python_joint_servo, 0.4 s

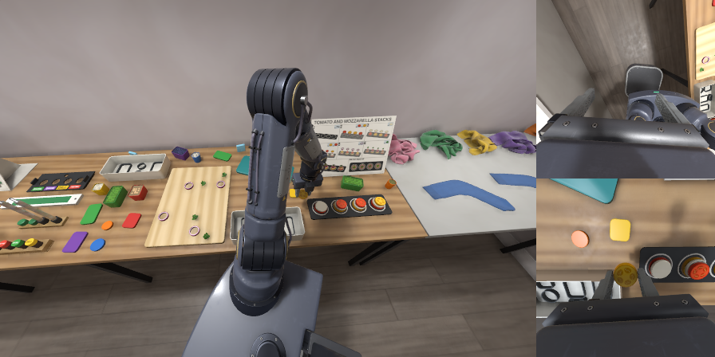R joints 68 12 -39 119 23 34 -60, -1 -525 873, 0 0 -100, -88 -48 0, 43. L joints 68 -13 66 81 -8 103 -5, 334 270 1249, 0 0 -100, 0 -100 0, 110. Torso joints 517. Base. Head -70 52. Camera -4 -72 1523, 21 -58 -79, -94 -34 0
right.servo_j([1.180, 0.211, -0.674, 2.078, 0.402, 0.592, -1.051])
right.gripper.move(0.043)
left.servo_j([1.190, -0.233, 1.149, 1.419, -0.140, 1.801, -0.083])
left.gripper.move(0.110)
torso.move(0.517)
base.move(0.000, 0.000, 0.000)
head.move(-1.224, 0.907)

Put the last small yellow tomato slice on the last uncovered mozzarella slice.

right.servo_j([1.507, 0.363, -0.618, 1.935, 0.616, 0.682, -1.434])
head.move(-1.222, 0.906)
